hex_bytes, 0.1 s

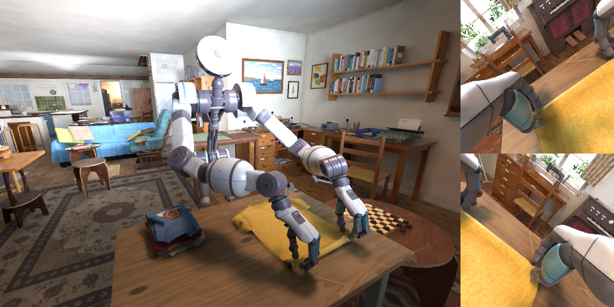R 218 502 546, 0 100 0, 59 0 -81, 16, tips 22 40 153, 30 76 154, 6 76 155. L 438 502 674, 0 100 1, -41 -1 91, 19, tips 21 -39 153, 30 -77 154, 6 -78 154. Base. Camera 1308, 0 27 96, 100 2 0

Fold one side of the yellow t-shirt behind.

7FE820802800800800D658017F27FE8018108008008008007FD7E8800800800800D098018118018008008008007EE801800800800
